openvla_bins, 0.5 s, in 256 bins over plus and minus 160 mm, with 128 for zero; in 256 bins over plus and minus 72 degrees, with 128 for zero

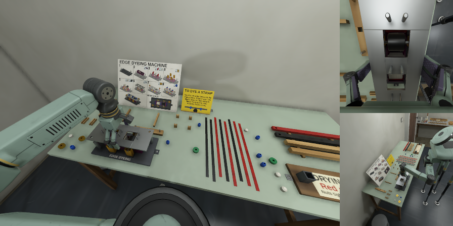R -223 104 548, 0 72 70, -20 68 -70, 109. Base. Camera 552, 0 -72 -70

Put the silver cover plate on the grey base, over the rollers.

128 135 135 128 128 128 211 128 128 128
